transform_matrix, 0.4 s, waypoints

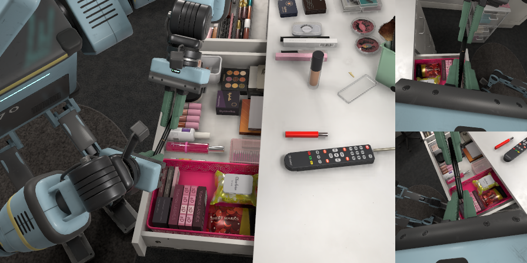R 480 149 982, -35 62 -70, 87 49 0, 11. L 440 220 1001, 35 -62 -70, -87 -50 1, 10. Camera 962 -23 1748, -50 29 -81, 61 79 -9
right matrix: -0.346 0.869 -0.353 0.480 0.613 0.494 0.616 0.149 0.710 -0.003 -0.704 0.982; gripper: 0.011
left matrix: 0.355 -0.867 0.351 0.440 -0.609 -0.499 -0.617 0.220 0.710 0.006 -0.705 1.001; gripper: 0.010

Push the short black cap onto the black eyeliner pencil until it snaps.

right matrix: -0.347 0.869 -0.353 0.471 0.613 0.495 0.616 0.164 0.710 -0.003 -0.704 0.985; gripper: 0.000
left matrix: 0.355 -0.866 0.352 0.441 -0.608 -0.500 -0.617 0.220 0.710 0.005 -0.704 1.001; gripper: 0.000
